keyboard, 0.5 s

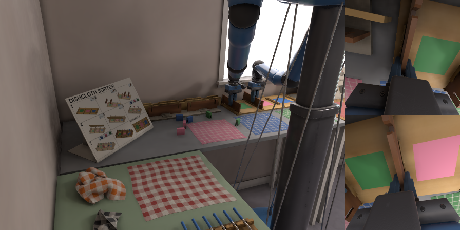R 539 578 1679, -1 100 0, 94 1 34, 12. L 383 581 1620, 0 100 0, 94 0 34, 12. Base. Camera 629, 0 38 93, 100 0 0

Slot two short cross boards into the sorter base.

R> d3 s9 x12 L> d3 s9 x11
